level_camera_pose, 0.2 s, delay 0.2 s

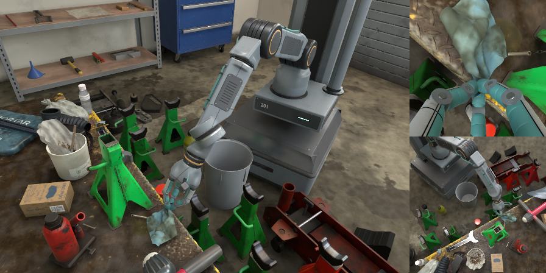R -76 673 557, -40 87 -28, -77 -15 62, 0, tips 0 -6 148, 7 2 149, -7 6 149. Camera 980, 2 60 80, 100 -4 0
R481668389460587472423485562000t500500500i500500500m500500500

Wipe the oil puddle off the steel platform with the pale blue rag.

R486669383460587471423485562024t500521487i473487480m527483479
